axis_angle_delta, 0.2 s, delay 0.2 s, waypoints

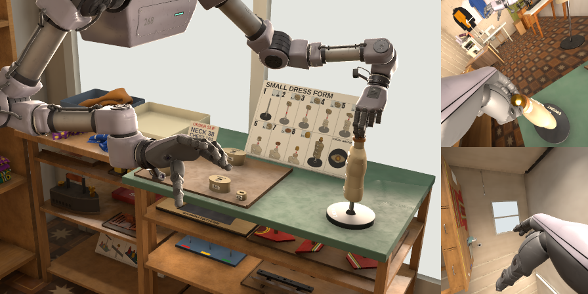R 381 -298 401, 80 -52 -32, 58 49 65, 96, tips 15 -12 123, 26 105 124, 5 106 125, -16 106 122, -40 102 103. L 462 450 287, 0 -1 -100, -2 100 -1, 17, tips 17 -33 124, 22 -68 126, 5 -61 124, -12 -43 56, -28 -40 51. Base. Camera 938 -1163 896, -47 80 -38, 86 52 2

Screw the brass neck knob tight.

right position: -0.1 0.0 0.0; rotation: 0.65 0.57 -0.49 0.5; thumb: 0.0 0.0 0.0; index: 0.0 0.0 0.0; ring: 0.0 0.0 0.0
left position: -0.3 0.1 -0.1; rotation: 0.65 0.55 -0.53 0.7; gripper: 0.4; thumb: 0.1 0.0 0.0; index: 0.0 -0.1 0.0; middle: 0.0 -0.1 0.0; ring: 0.0 0.1 0.0; little: 0.1 0.1 0.2
base: 0.0 0.0 0.0
